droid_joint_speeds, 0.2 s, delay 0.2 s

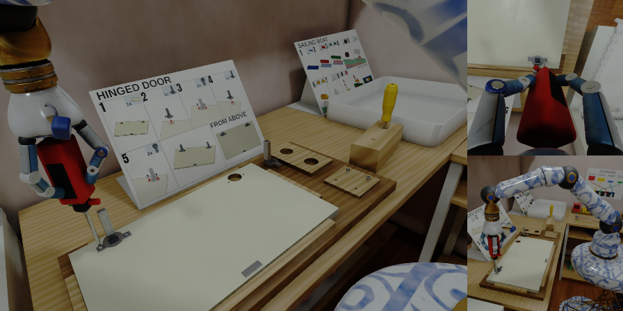R joints -15 44 14 66 -10 70 -34, 596 226 193, 3 1 -100, 46 89 2, 41, tips 0 -25 145, 22 16 146, -28 17 146. Torso joints 516. Base. Camera 136 256 416, 69 -54 -48, -65 -76 -9

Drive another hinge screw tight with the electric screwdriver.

[0.00, 0.00, 0.00, 0.00, 0.00, -0.01, 0.00, 0.82, 0.000, 0.000, 0.000, 0.000, 0.000, 0.000, 0.000, 0.000, 0.000, 0.000, 0.000, 0.000, 0.00]
